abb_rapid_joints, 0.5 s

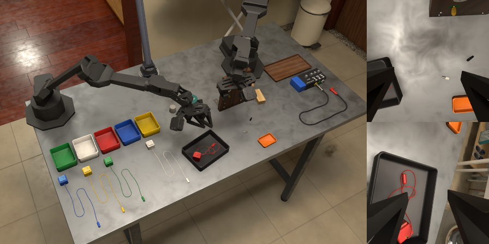R joints 57 47 44 -3 49 109, 446 105 126, 38 52 -77, 64 45 62, 39. L joints 35 8 90 1 84 37, 376 243 169, -5 1 -100, -4 100 1, 66. Camera 1218 -301 1208, -59 23 -77, 34 94 3
T_ROB_R: MoveAbsJ [56.7,47.4,43.5,-2.7,49.1,108.6], vmax, fine, tool0;
T_ROB_R: g_MoveTo 39.2;
T_ROB_L: MoveAbsJ [35.1,8.2,90.2,1.3,84.2,37.4], vmax, fine, tool0;
T_ROB_L: g_MoveTo 66.0;

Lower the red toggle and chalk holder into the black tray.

Stop;
